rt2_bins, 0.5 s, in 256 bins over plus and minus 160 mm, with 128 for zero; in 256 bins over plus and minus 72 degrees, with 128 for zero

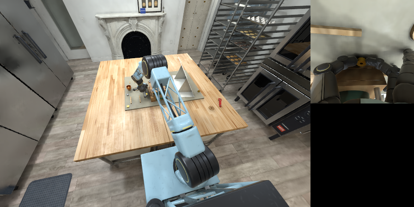R 871 106 923, 6 -25 -97, 100 2 5, 20, tips 0 -25 157, 30 117 164, 0 19 159, -30 102 173. Base. Camera 15 187 1791, 62 -14 -77, -22 -98 0

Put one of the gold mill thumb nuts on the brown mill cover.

0 128 128 178 128 128 128 247 128 127 129 128 125 130 128 131 130 128 132 125 128 128 128
